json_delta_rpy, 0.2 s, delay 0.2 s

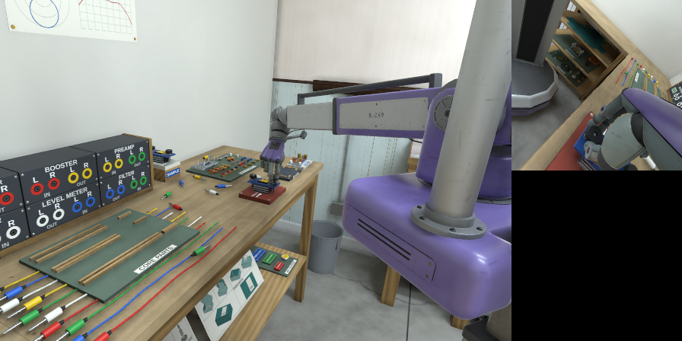R 668 72 68, 0 0 -100, -77 64 0, 18, tips 14 31 122, 24 63 123, 6 65 122, -8 29 66, -17 31 57. Base. Camera -312 568 466, 87 -37 -32, -38 -92 5

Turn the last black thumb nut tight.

{"arm": {"position": {"x": -0.6, "y": -0.3, "z": 0.4}, "rotation": {"roll": -0.3, "pitch": 0.2, "yaw": -22.2}, "grip": 0.03, "thumb": {"thumb_x": 0.2, "thumb_y": 1.7, "thumb_z": -1.1}, "index": {"index_x": -0.1, "index_y": -1.3, "index_z": -0.4}, "middle": {"middle_x": 0.2, "middle_y": -1.7, "middle_z": -0.6}}}
